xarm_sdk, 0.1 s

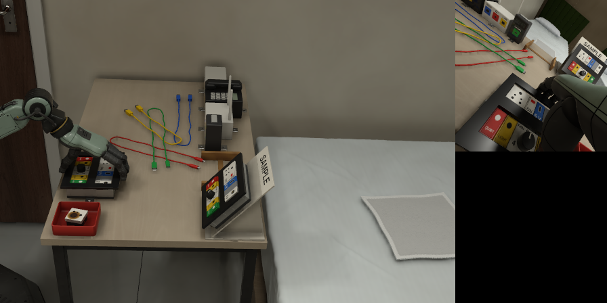R 377 304 40, -1 2 -100, 84 54 0, 115, tips 20 -30 137, 27 142 138, 6 142 139, -16 142 135. Base. Camera 1308 -698 1013, -38 74 -55, 87 49 6
arm.set_servo_cartesian([376.7, 303.5, 39.7, -179.9, -1.3, 122.4])
arm.set_gripper_position(850)
arm.move_thumb(19.8, -30.2, 137.1)
arm.move_index(27.3, 141.9, 137.8)
arm.move_middle(5.5, 142.0, 139.0)
arm.move_ring(-16.0, 142.4, 135.0)
base.move(0.0, 0.0, 0.0)

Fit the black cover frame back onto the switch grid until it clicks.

arm.set_servo_cartesian([376.7, 303.5, 32.6, -179.9, -1.2, 122.4])
arm.move_thumb(16.9, -29.1, 137.1)
arm.move_index(27.5, 129.4, 143.6)
arm.move_middle(5.6, 136.5, 140.8)
arm.move_ring(-15.2, 141.3, 135.1)
